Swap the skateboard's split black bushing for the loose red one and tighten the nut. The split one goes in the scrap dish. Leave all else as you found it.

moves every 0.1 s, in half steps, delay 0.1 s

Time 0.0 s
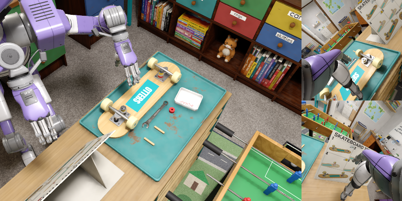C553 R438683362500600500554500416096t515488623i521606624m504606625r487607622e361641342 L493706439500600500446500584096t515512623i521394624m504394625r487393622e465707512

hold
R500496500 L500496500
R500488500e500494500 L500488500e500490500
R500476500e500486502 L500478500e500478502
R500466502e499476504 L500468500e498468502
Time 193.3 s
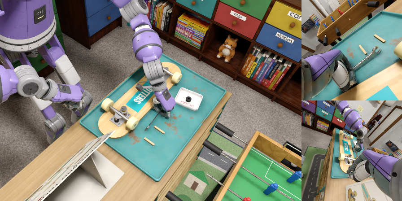C553 R451701391500600500591500541000t515542623i524550625m506550625r490541560e368625348 L533743419486599510420483557000t519464605i519446608m507455562r490457556e499672498

Lt500508501i499488499m500501504r500501504
Lt498513501i497481499m500502507r500501505
Rt499501499 Lt498510501i497480498m500501508r500501505
Lt498504500i498485499m499501507r500501505
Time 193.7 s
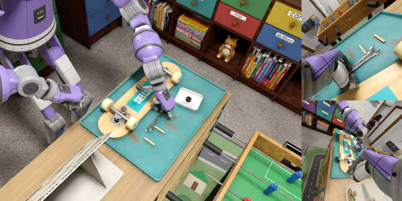C553 R451701391500600500591500541000t515542623i524550625m506550625r490541560e368625348 L533743419486599510420483557014t518474607i517433606m507456568r490458560e499672498

Lm499500505r500501505
Li499496501r500501504
Rm499499500 Li499499502
Li499500502
Li499502502
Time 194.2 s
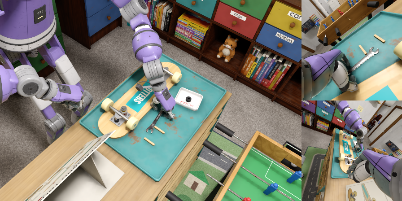C553 R451701391500600500591500541000t514542623i524550625m505550625r490541560e368625348 L533743419486599510420483557020t517476606i516424606m506457574r490460566e499672499

Li500502502
Li500503502
Li500504502
Li500504501
Li500505501
Rm501499499
Li500504500
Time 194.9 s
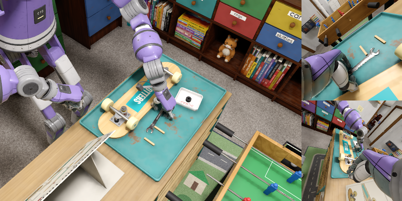C553 R451701391500600500591500541000t514542623i524550625m505549625r490541560e368625348 L533743419487599509420484557018t517475606i517428608m506456574r490460566e499672499

Rt499502500
L498506500i500503499
L500506500m500500501
L502504498
L504504497
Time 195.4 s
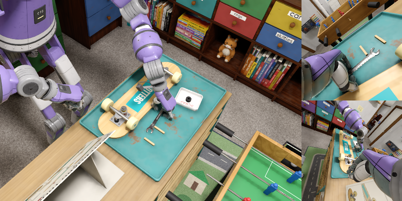C553 R451701391500600500591500541000t514542624i524550625m506550625r490541560e368625348 L534743419486599510420483557016t517475606i517431608m506457574r490460566e499672498

L505504495
L505502495
L505502495i499498501
Rm499499500 L507502495i499497501
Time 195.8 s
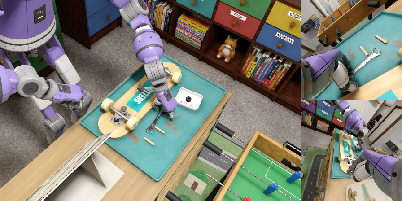C553 R451701391500600500591500541000t514542624i524550625m506550625r490541560e368625348 L534743418486599510420483557015t517475606i518434607m506457574r490460566e499672497

L507500495i499496501
L505494495498500498500i499495502
Rm500499499 L504484497495500491500i499495502
L502474500490500485500i500498501e504498530
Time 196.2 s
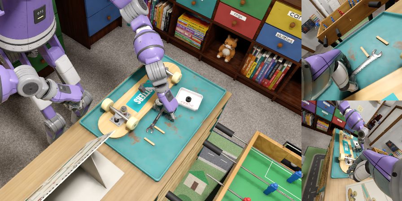C553 R451701391500600500591500541000t514542624i524550625m505550625r490541560e368625348 L536743417486599509420483557017t517475606i517431608m506457574r490460566e499671496

L498468502485500482500i500500499
L496472503487500484500i500501499
L496484501492500489500
Li500501500
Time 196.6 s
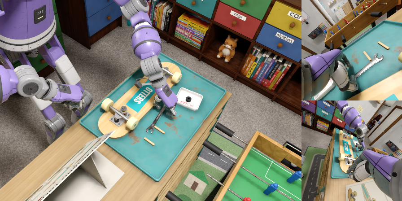C553 R451701391500600500591500541000t514542624i524550625m505550625r490541560e368625348 L536737417498600501419497558017t517476606i517430608m506457575r490460566e499672503

L500500500
hold
hold
Rt499499500i500501500m500502500r500500501 L500484500t499506500i499494500
